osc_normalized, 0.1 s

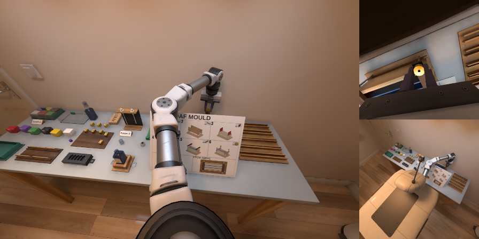R 889 -110 993, 1 0 -100, -16 -99 0, 24. Base. Camera 252 8 1487, 73 7 -68, 10 -100 0

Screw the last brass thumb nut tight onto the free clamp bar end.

[0.000, 0.000, 0.000, -0.001, 0.002, -0.068, 0.34, 0.000, 0.000, 0.000]
